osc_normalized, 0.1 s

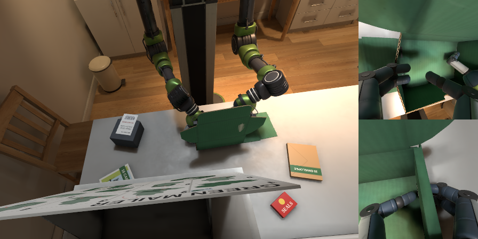R 570 -48 7, 63 -5 -77, 0 -100 6, 13, tips 0 -13 126, 12 18 131, -12 18 129. L 522 126 69, 20 -31 -93, -2 -95 31, 26, tips 0 22 129, 12 -22 132, -12 -21 131. Base. Camera 965 -43 806, -55 -9 -83, 3 99 -12

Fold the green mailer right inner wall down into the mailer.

[0.008, -0.004, 0.017, -0.010, 0.004, -0.009, 0.16, 0.000, -0.063, 0.040, 0.000, 0.043, 0.045, 0.000, 0.079, 0.051, -0.005, 0.039, 0.059, 0.000, 0.000, 0.000, 0.54, 0.000, 0.000, 0.000, 0.000, 0.000, 0.000, 0.000, 0.000, 0.000, 0.000, 0.000, 0.000]
